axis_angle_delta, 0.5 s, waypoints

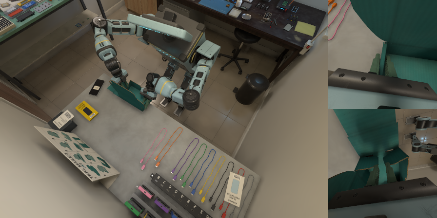R 498 -122 919, -1 25 -97, -100 -6 0, 20. L 523 78 884, 71 14 -69, 6 -99 -14, 15. Base. Camera 840 504 1883, -34 -27 -90, -61 79 -1

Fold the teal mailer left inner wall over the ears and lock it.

right position: 0.0 0.0 -0.1
left position: 0.1 0.0 -0.2; rotation: -0.59 -0.79 0.16 0.5; gripper: 1.1
base: 0.0 0.0 0.0
